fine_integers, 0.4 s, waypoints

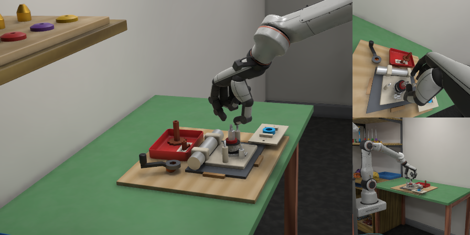R 587 -4 126, 3 -1 -100, 94 -33 3, 18, tips 24 40 159, 24 96 163, 9 61 110, -14 57 94, -31 55 85. Base. Camera -66 1254 659, 52 -78 -34, -84 -53 -6
58677,-447,12643,25382,18066,242,1756,2447,3980,15852,2395,9599,16321,888,6132,11015,-1435,5744,9411,-3063,5514,8475,0,0,0

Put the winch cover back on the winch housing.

58667,-440,12626,25384,18065,246,13630,2095,-1523,17514,3352,14810,17670,897,13965,17758,-1445,5755,9363,-2986,5518,8467,14,-4,0
